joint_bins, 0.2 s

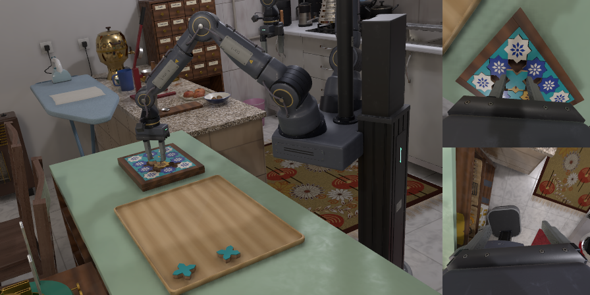R joints -4 9 11 102 -22 76 21, 397 -203 317, 0 0 -100, 0 -100 0, 110. L joints 4 48 -38 82 13 47 73, 492 438 73, -1 0 -100, 94 34 0, 44. Torso joints 531. Base. Camera -731 1443 694, 62 -69 -36, -77 -63 -11

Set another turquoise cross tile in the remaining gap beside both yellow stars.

128 128 128 128 128 128 128 255 128 143 130 102 132 142 141 92 128 128 128 128
